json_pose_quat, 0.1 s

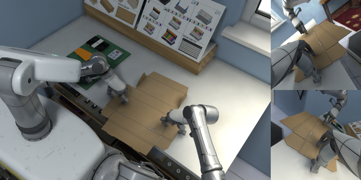R 548 -149 785, 0 6 -100, 0 100 6, 35, tips 14 13 122, 17 81 123, 6 47 80, -11 43 71. L 543 152 786, 0 -3 -100, -1 100 -3, 35, tips 13 -13 123, 17 -81 123, 6 -47 81, -11 -43 71. Base. Camera -95 -352 1854, 54 34 -77, 55 -84 1
{"right": {"position": [0.548, -0.149, 0.785], "rotation": [0.001, 0.000, 1.000, 0.030], "gripper": 0.035, "thumb": [0.014, 0.013, 0.122], "index": [0.017, 0.081, 0.123], "middle": [0.006, 0.047, 0.080], "ring": [-0.011, 0.043, 0.071]}, "left": {"position": [0.543, 0.152, 0.786], "rotation": [0.001, 0.006, -1.000, 0.016], "gripper": 0.035, "thumb": [0.013, -0.013, 0.123], "index": [0.017, -0.081, 0.123], "middle": [0.006, -0.047, 0.081], "ring": [-0.011, -0.043, 0.071]}, "base": [0.000, 0.000, 0.000]}

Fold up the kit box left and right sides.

{"right": {"position": [0.548, -0.145, 0.781], "rotation": [0.000, -0.004, 0.999, 0.038], "gripper": 0.020, "thumb": [0.016, 0.027, 0.123], "index": [0.017, 0.081, 0.124], "middle": [0.006, 0.047, 0.081]}, "left": {"position": [0.544, 0.148, 0.789], "rotation": [0.002, 0.006, -1.000, -0.004], "gripper": 0.020, "thumb": [0.016, -0.026, 0.122], "index": [0.017, -0.081, 0.124]}}
